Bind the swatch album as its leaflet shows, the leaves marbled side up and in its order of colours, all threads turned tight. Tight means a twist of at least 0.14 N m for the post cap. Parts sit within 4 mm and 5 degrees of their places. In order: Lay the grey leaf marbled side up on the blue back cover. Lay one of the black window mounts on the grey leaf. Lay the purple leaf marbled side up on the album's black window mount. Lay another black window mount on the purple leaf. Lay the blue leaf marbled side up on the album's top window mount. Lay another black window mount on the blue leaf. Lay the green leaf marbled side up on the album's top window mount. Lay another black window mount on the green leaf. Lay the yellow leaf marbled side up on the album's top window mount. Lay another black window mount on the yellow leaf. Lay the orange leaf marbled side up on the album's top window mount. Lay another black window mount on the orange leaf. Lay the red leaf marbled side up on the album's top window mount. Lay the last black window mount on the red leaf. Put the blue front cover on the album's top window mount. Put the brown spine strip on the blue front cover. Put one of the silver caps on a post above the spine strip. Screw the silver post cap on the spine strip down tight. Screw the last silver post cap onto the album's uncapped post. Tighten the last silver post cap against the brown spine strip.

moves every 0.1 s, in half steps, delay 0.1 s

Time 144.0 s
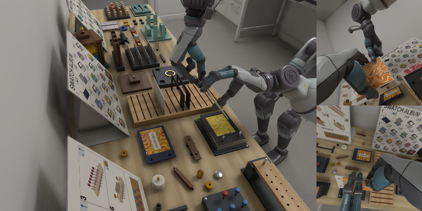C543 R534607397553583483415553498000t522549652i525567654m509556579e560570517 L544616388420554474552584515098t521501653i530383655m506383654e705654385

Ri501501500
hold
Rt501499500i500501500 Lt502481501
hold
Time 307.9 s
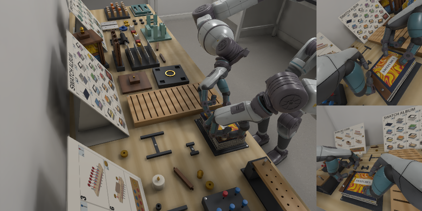C543 R556645398520571432404500472026t524526653i522590654m509554591e566618558 L555646368500600500600500491018t524469633i526414635m509446593e693602352

L500504500
hold
hold
hold
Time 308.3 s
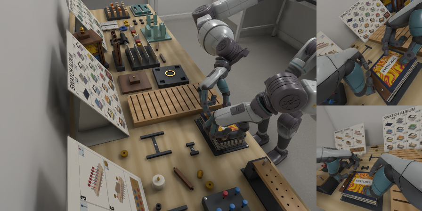C543 R556645398520571432404500472026t524526653i522590654m509554591e566618558 L555647368499600500600501490018t524469633i526414635m509446593e693603352

hold
Lt499497500i500504500
Lt499496500i500505500
Lt500496500i501505500
Li500505500
Lt500498500i500505500
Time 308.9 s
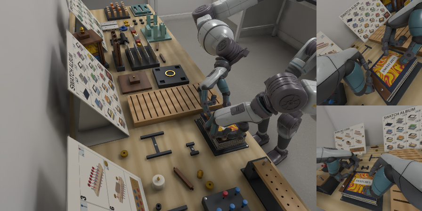C543 R556645398520571432404500472026t524526653i522590654m509554591e566618558 L555647368499600500600501490012t524465633i526420635m509446593e693603352

Lt500503500i500505500
Lt500499499i500502499
Lt501493497i501507496m500500497
Lt501487495i502512494m500501496
Lt502487495i503513494m500500496
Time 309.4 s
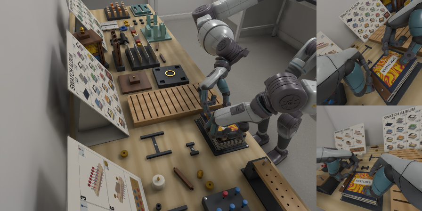C543 R556645398520571432404500472026t524526653i522590654m509554591e566618558 L555647368500600500600500490009t524464632i526424635m509446591e693603352

L498502500500520500500t502486495i503514494m500500496e496490497
L498502502500548500500m500500496
L498502502500566500500i502515493m500500496
L496504501500576500500m500500496
